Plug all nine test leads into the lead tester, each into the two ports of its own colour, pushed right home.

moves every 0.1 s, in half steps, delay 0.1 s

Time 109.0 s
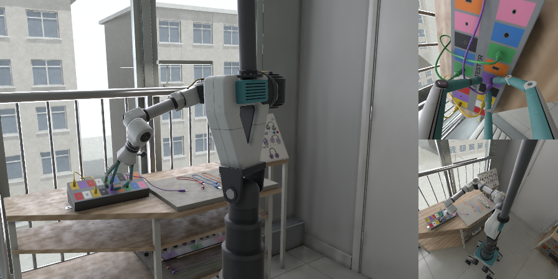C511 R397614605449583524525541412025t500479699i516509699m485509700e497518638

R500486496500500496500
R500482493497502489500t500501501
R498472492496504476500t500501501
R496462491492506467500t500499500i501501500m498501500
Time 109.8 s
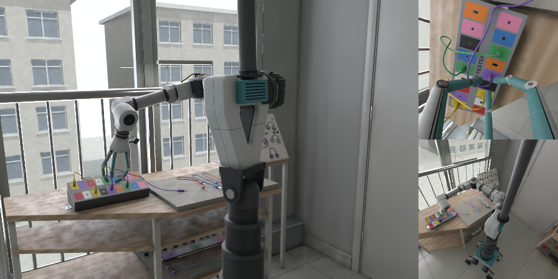C511 R399605603473594522530530409026t500480700i517510699m483510700e492513634

R554410501491492454500
R570418513490490451500
R586434525490488451500t500501500
R597448537490488451500
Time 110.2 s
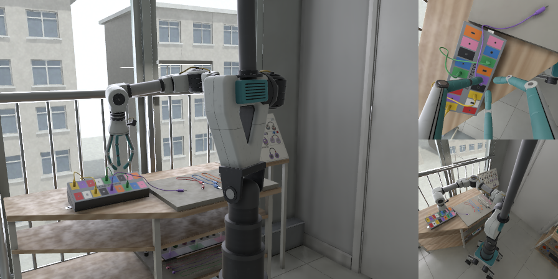C511 R409591603497599516540516410027t500479700i517510699m483510700e490507631

R608466546490488451500
R614482555490488451500
R615498557491488450500e525506520
R614514559491488450500e520510517
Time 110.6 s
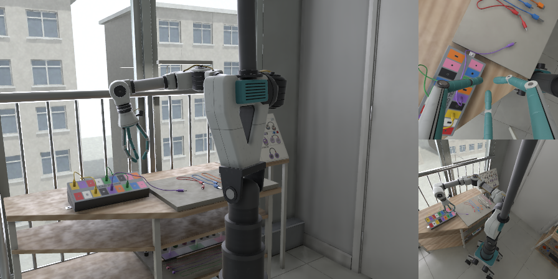C511 R428586611522597511548499412026t500480700i517510699m483510700e494504635

R609528556491488450500e511506509
R601542553490490451500e503500502
R589552546491490454500e492508495
R575560539492492460500e486522492
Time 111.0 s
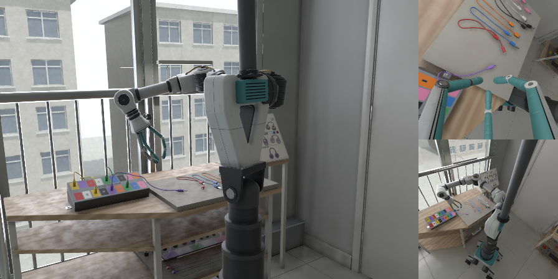C511 R448590621548588508551480416026t500480700i517510699m483510700e497505637

R556562528496492469500e484540492
R541558518498496480500e490540496
R525544509
R515528502500498496500
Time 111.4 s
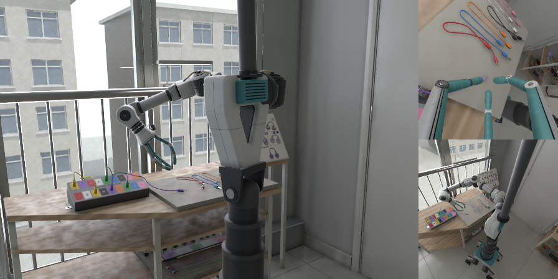C511 R458600626562578508550469419026t500480700i517510699m483510700e495509636

hold
hold
hold
hold
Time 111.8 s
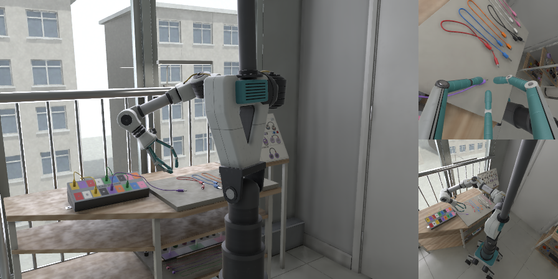C511 R459602626562578508550469419026t500480700i517510699m483510700e495511636

R499502497501504498500
R502506497500510496500
R503520495501518491500
R506534494500526488500
R510552492500530486500
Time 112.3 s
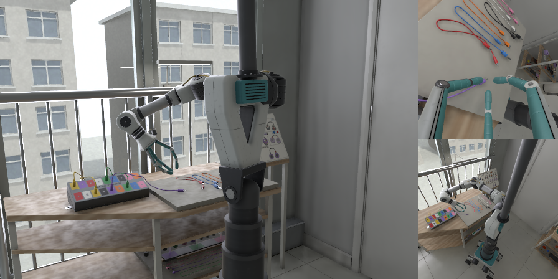C511 R459604626565576505544467416026t500480700i517510699m483510700e494513636

R513564494500532486500
R514566492500528488500
R513560494501520491500
R510542495501512494500
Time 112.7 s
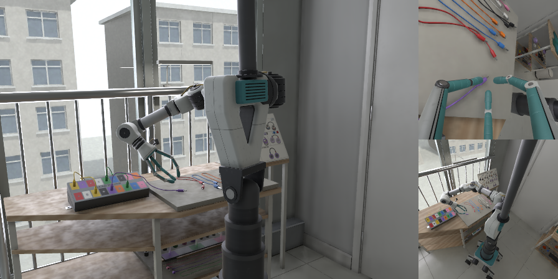C511 R462614624571570493526464410026t500480700i517510699m483510700e492523633

R505526496
R502512497
hold
hold
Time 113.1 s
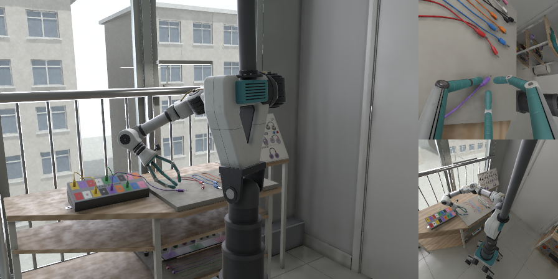C511 R463619624572569490522464409026t500480700i517510699m483510700e491529632

hold
R510504495
R518510494498500499500
R522520495
R521524497
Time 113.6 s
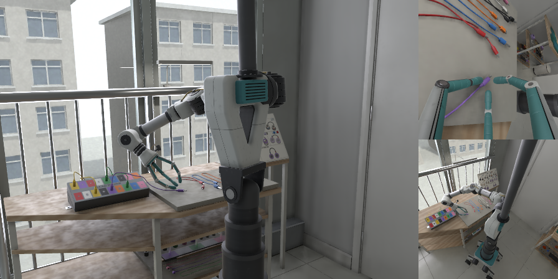C511 R464620623572569490522464409026t500480700i517510699m483510700e492529632

R515524495
R509520496
hold
hold
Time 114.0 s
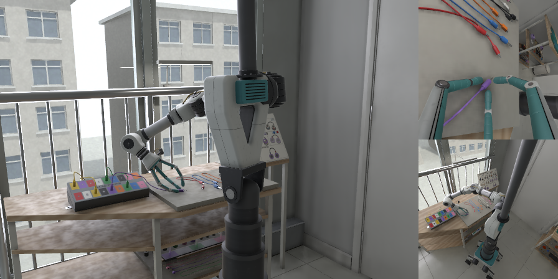C511 R466624623572569490522463410026t500480700i517510699m483510700e493531633

Rt500499500
Rt500505500i496497500m504497500
hold
Ri496497500m504497500
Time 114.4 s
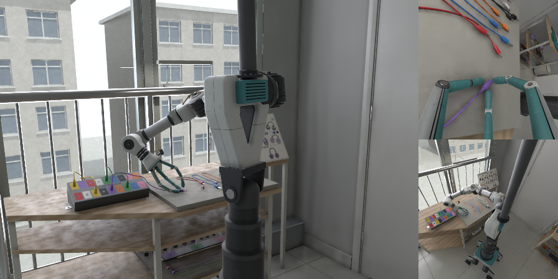C511 R466624623572569490522464410021t500484699i515508699m485509700e493531633

Rt500505500i496498500m504497500
Rt500501500i499500500m501499500
Rt500504499i495497498m505497498
hold
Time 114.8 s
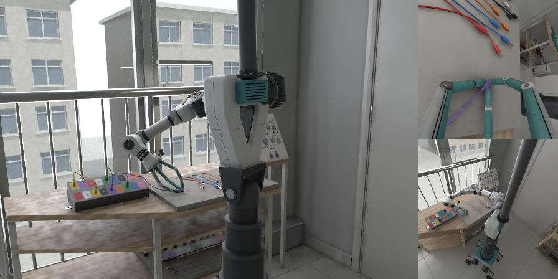C511 R467625623572569490522463410013t500488700i511506699m488507700e493532633

Rt500504499i495497499m506496498
hold
Rm504495499
Rt500504499
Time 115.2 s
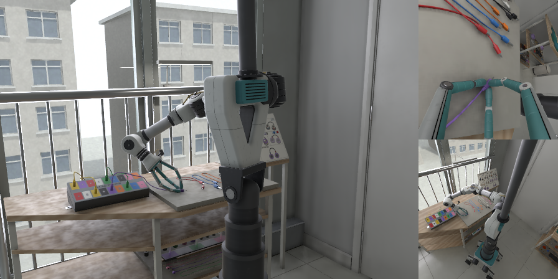C511 R467625623572569490522463410008t500488699i506503698m490507699e493532633

hold
hold
R499492494500496500500
R496486491500492500500
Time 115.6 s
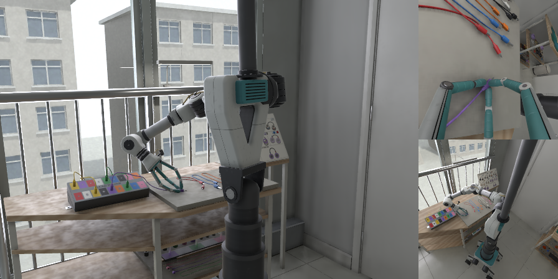C511 R467625623572569490522463410008t500489699i506504698m489507700e493531633

R490476482500484500500
R483470475502476501500
R473470464502466501500
R466474456500460500500m504494498
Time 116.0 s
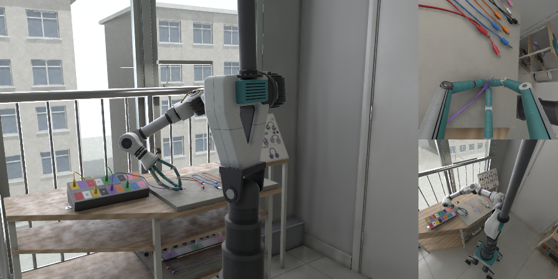C511 R464621621572569499533464413008t500489699i506503698m489507700e490528631

R462482448501456498500
R458486446501456498500
R458494443501456498500
R459498444500456500500
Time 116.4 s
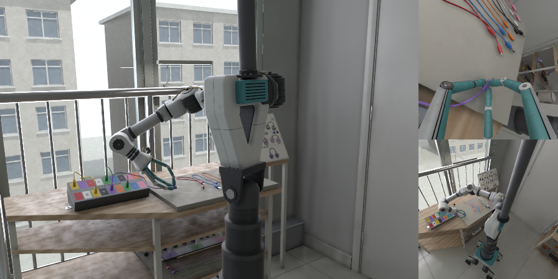C511 R458618614571568517553463424008t500488699i506503698m489507700e482526623

R463506446500456500500
R466510453500458500500
R471516459500462500500
R478518467500470500500
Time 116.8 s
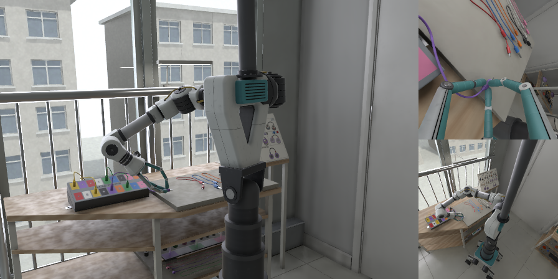C511 R452620608566568531568463437008t500488699i506503698m489507700e476525616

R488518478500480500500
R494514487
R497508493
R498504496501498503500
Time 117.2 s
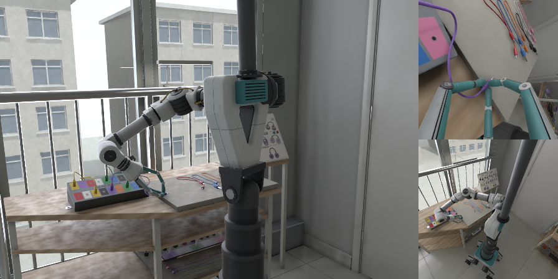C511 R449623605562568539575463445008t500488699i506503698m489507700e473527611

R499500497
hold
R501498498500500500500
hold
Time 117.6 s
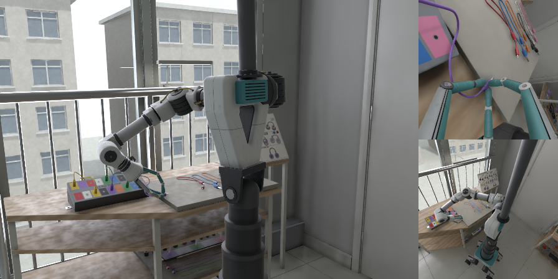C511 R449623605561569539576464445008t500488699i506503698m489507700e473527611

hold
R501504498
R499508497
R499510497i499499499m505494497
R499508497501500498500t500503499m504496498
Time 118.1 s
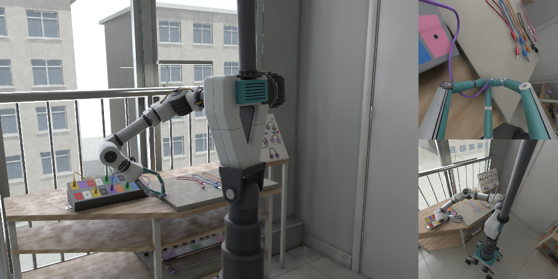C511 R449624605561569539575463445008t500488699i506503698m489507700e473527610

R499508497504500493500t500501500i499500500m501499500
R499510494506500490500t500499500i500500501m499500500
R497514493510500485500t500498500i501501500m498500500
R497516493511500483500t500498500i501501500m497500500
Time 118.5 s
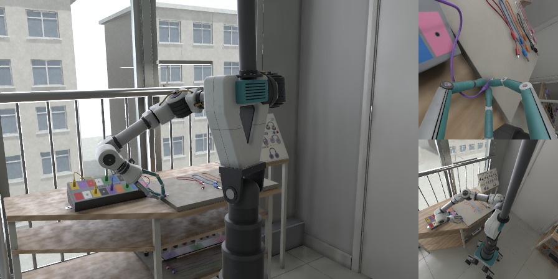C511 R449625605563566540574462445009t500488700i507504698m489508700e472529608

R496514495511500483500t500498500i500501499m497501500
R499512494511500483500
hold
R500504496
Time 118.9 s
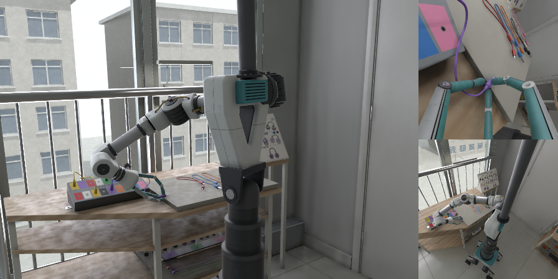C511 R449627604569557543570459442017t500485700i512507699m486508700e468536599

Ri495498499
Ri494498499
Ri494497499
Rt500505500i501501501m505497500
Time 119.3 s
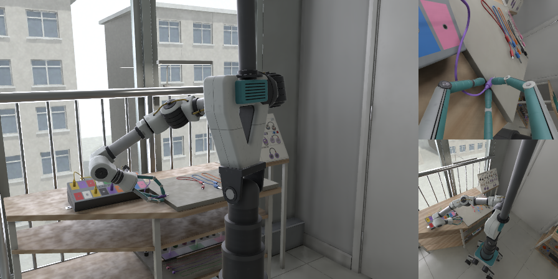C511 R448627604571555544569458441018t500485700i513507699m486509700e468538596

hold
Rt500505500m505497500
Rt500506500m505497500
Rt500501500m505497500
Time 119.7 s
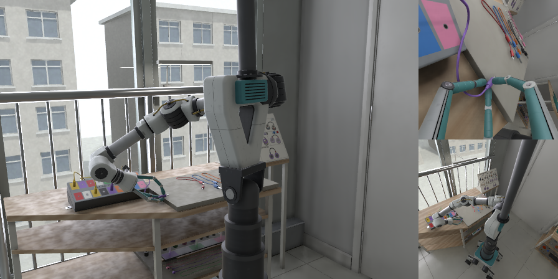C511 R448627604571555545569458442013t500490700i514508699m490506700e468538596

Rt500504498i496498499m504497498
Rt500509497i489494497m510494496
Rt500510497i488493496m511493495
Rt500509497
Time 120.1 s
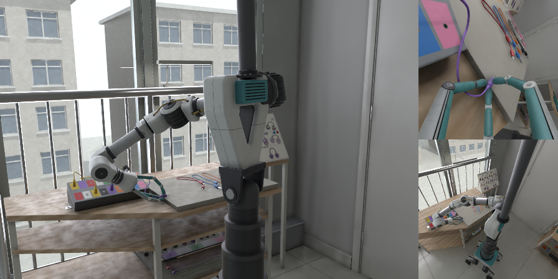C511 R448627604571555545569458442010t500492700i514508700m492505700e468538596

Rt500510497i487492496m512492495
Rt500511496i485491495m513491494
Rt500512495i484491494m515490493
hold
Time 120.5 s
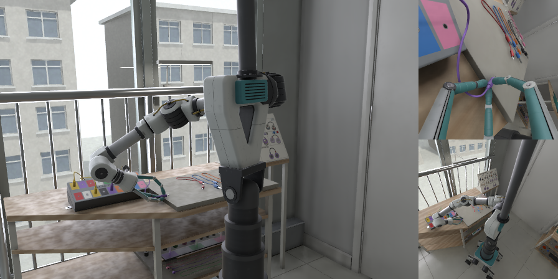C511 R448627604571555545569458442009t500493700i514508699m493505700e468538596

hold
R501486498t500512495i482489493m516490492
R499466497t500513495i481488493m517489492
R494434499500502507500t500511496i483490494m515490493
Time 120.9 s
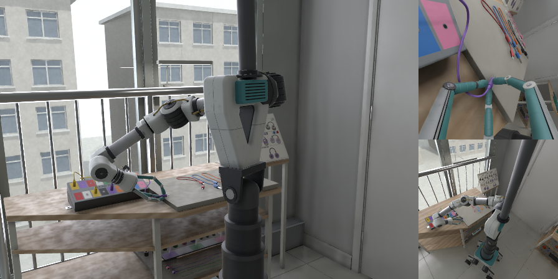C511 R449627604571555545569458442008t500494699i514508699m493505699e468538596

R489408498499504516500t500509497i486492495m512492495
R482390498498508527500
R478384498497510536500i485491494m513492494
R470386495495514542500t500511496i483490494m515490494e533388565
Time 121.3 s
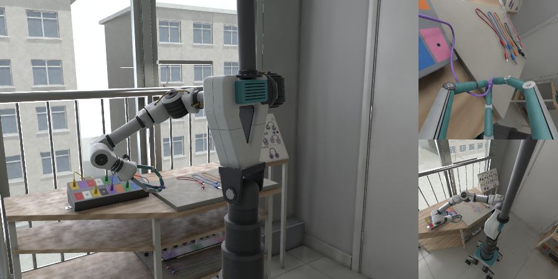C511 R447615604567560543571463441008t500494699i514508700m493505699e469526604

R465392495494514543500t500510496i485491494m513491494
R457398494496514545500t500509497i486492495m512492495
R452404494496514545500
R448410493495514546500
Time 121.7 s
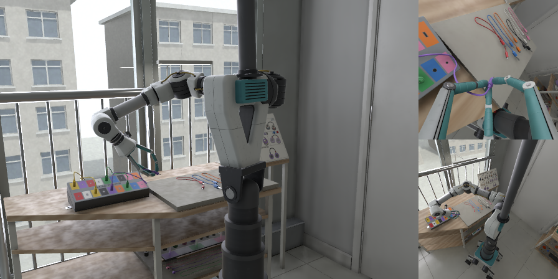C511 R440598603554576537574479436008t500494699i514508700m493505699e475508614

R443414493495514546500
R439422493495514546500
R434428492496514545500
R432436493496514545500
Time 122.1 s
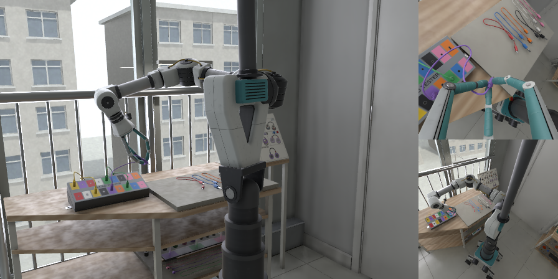C511 R430585602534589531572496431008t500493699i514508700m493505699e481497620

R429442493495514546500
R427450492495514546500
R426456494495514546500
R424466493495514546500
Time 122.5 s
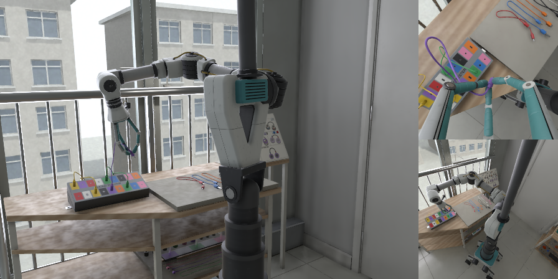C511 R415576601510596526564513424008t500493699i514508700m493505699e486490623

R426474494495512546500
R426482494495512546500
R428488495497514547500
R428498495497514547500
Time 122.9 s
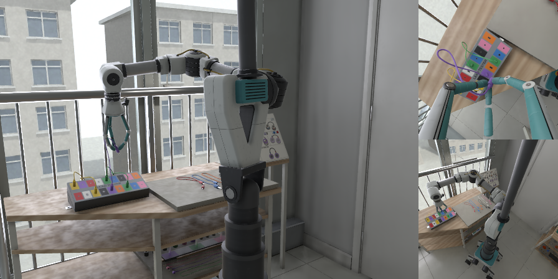C511 R401572600487596523553526419008t500493699i514508700m493505699e489489626

R430506494495514549500
R431516497494512548500
R434526499495512546500
R434540499495512542500e495526504
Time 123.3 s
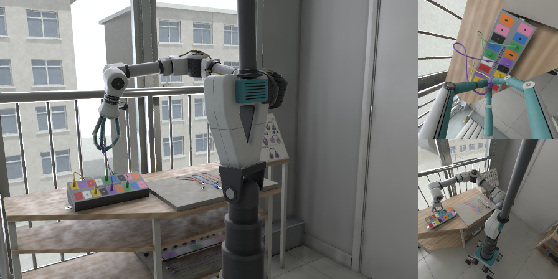C511 R390572600466591522540535415008t500493699i514508700m493505699e490490628

R433554501497510536500e483536497
R433570505499506525500
R435584509499504516500
R445592513
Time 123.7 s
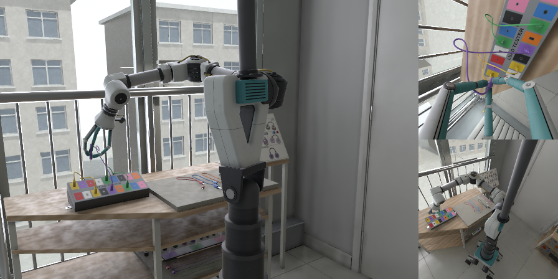C511 R377580600449583523527540412008t500493699i514508700m493505699e488495628

R457590513t500511496i484491494m514491494
R472574511t500509497i486492495m512492495
R484556507
R492538502
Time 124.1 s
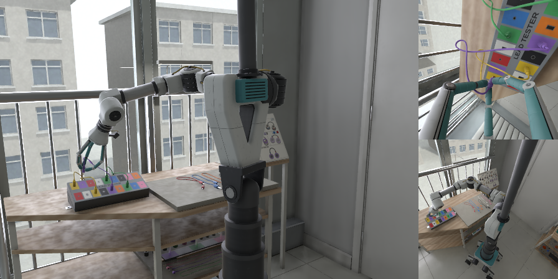C511 R369595603447582523525541412007t500494699i514508700m493504699e483506624

R496522502
hold
hold
R501500498
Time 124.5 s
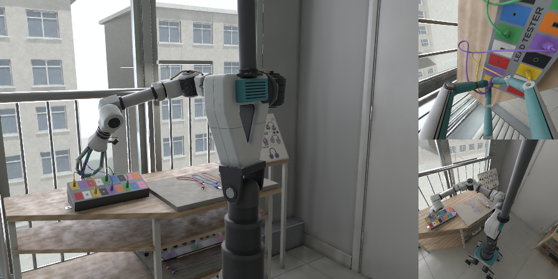C511 R368600604447582523525541412007t500494699i514508700m494503699e482510624

hold
hold
hold
R494504499504506490500t500510496i485491494m513493494
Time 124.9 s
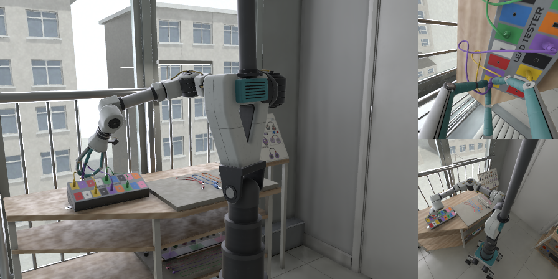C511 R368600604447581523525541412007t500494699i514508700m494503699e482510624

R488512500507510481500i484491494
R485520498508512476500
R487522499507510481500
R493520500
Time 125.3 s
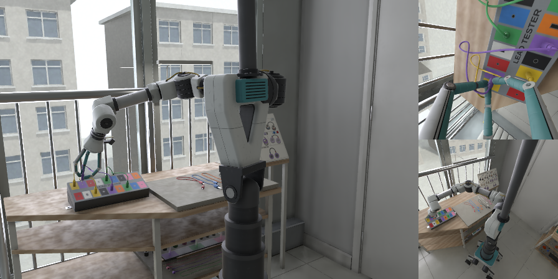C511 R367603604457586528524541412006t500494699i514508700m494503699e476512616

R498516503
R501514503
R500514504
R500516504
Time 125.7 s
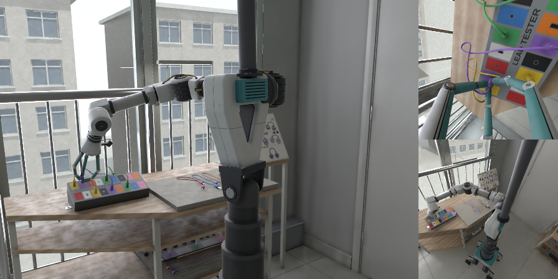C511 R366606605459586530524542412006t500494698i514508700m494503699e475514615

R500520504t500511496i483490493m514492494
R500522504t500512495i481489492m516491493
R500522504t500513495i479487492m518491492
R498520503t500514494i479487491m519491491
